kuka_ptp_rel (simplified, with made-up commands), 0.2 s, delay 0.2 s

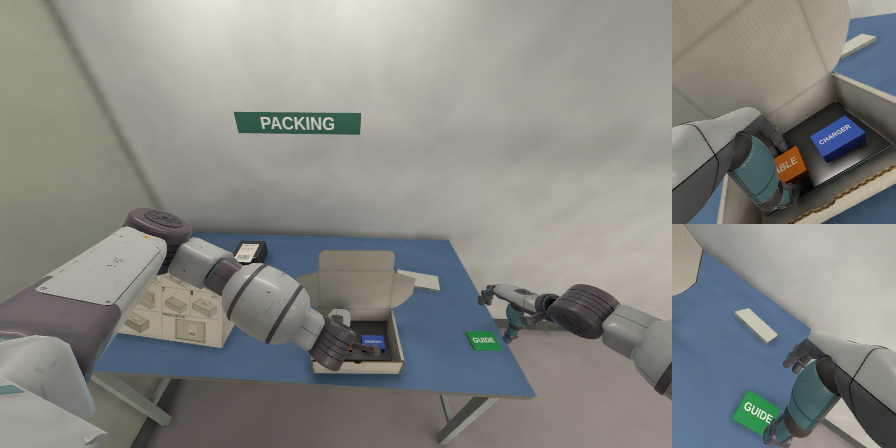R joints 66 68 -78 108 51 -42 35, 647 -333 917, 2 0 -100, 95 31 2, 100, tips 21 -2 153, 30 118 154, 6 118 154. L joints 83 42 -118 126 20 -84 120, 483 114 836, 0 -1 -100, -96 -27 0, 58, tips 21 -19 153, 30 -97 154, 6 -97 154. Torso joints 555. Base. Head 17 36. Camera 130 25 1552, 78 23 -58, 29 -96 0

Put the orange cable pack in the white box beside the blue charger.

R: GRIP(100.3)
L: PTP_REL {A1 2.35, A2 0.93, A3 0.74, A4 2.43, A5 2.41, A6 -1.15, A7 -0.78}
L: GRIP(62.4)
L: SET_thumb({thumb_x -0.1, thumb_y -3.5, thumb_z 0.0})
L: SET_index({index_x 0.0, index_y 3.3, index_z 0.0})
L: SET_middle({middle_x 0.0, middle_y 2.6, middle_z 0.0})
